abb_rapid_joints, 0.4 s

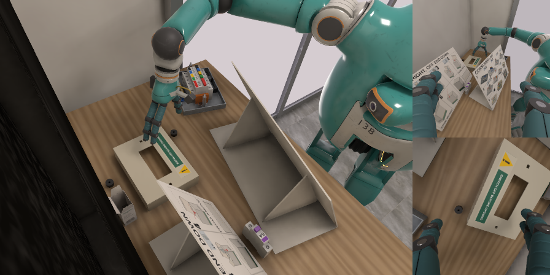R joints 11 86 3 100 86 -84 8, 401 -512 108, 16 4 -99, 98 10 16, 126, tips 0 -75 146, 12 74 146, -12 74 147. L joints 68 49 -5 93 -60 91 -124, 452 117 412, -9 -91 -40, -100 10 0, 126, tips 0 75 145, 12 -74 147, -12 -74 147. Torso joints 472. Base. Camera 818 -150 739, -55 -30 -78, -55 83 7
T_ROB_R: MoveAbsJ [11.4,86.2,2.6,100.4,86.3,-83.6,7.9], vmax, fine, tool0;
T_ROB_R: g_MoveTo 126.1;
T_ROB_R: Set_thumb [0.0,-75.2,145.6];
T_ROB_R: Set_index [11.5,73.9,146.4];
T_ROB_R: Set_middle [-11.5,74.1,146.5];
T_ROB_L: MoveAbsJ [68.5,49.1,-4.8,92.6,-59.9,91.1,-123.9], vmax, fine, tool0;
T_ROB_L: g_MoveTo 126.1;
T_ROB_L: Set_thumb [0.0,75.1,145.4];
T_ROB_L: Set_index [11.5,-74.1,146.5];
T_ROB_L: Set_middle [-11.5,-74.1,146.5];
Set_torso [471.6];
Set_base [0.0,0.0,0.0];

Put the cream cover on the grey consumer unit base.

T_ROB_R: MoveAbsJ [37.4,76.1,-16.4,90.0,76.7,-92.0,25.8], vmax, fine, tool0;
T_ROB_R: g_MoveTo 125.7;
T_ROB_R: Set_thumb [0.0,-75.9,145.1];
T_ROB_R: Set_index [11.5,74.3,146.3];
T_ROB_R: Set_middle [-11.5,74.2,146.5];
T_ROB_L: MoveAbsJ [68.6,49.2,-4.8,92.7,-59.9,91.1,-123.9], vmax, fine, tool0;
Set_base [0.0,-0.1,0.0];
